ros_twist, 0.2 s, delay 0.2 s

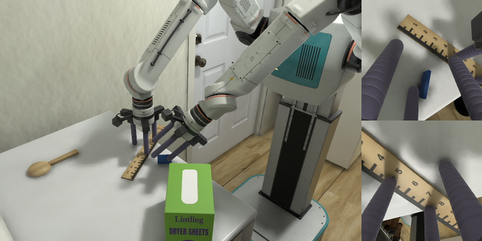R 659 -228 12, 1 -1 -100, 48 -88 1, 64. L 687 -113 67, 54 -46 -71, -29 -89 35, 68. Camera 1119 430 605, -59 -61 -53, -73 69 0

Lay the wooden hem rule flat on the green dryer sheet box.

right_twist: {linear: {x: -0.086, y: -0.041, z: 0.036}, angular: {x: -0.03, y: 0.00, z: -0.30}}
right_gripper: {position: 0.071}
left_twist: {linear: {x: 0.006, y: 0.015, z: -0.021}, angular: {x: 0.00, y: 0.00, z: 0.00}}
left_gripper: {position: 0.068}
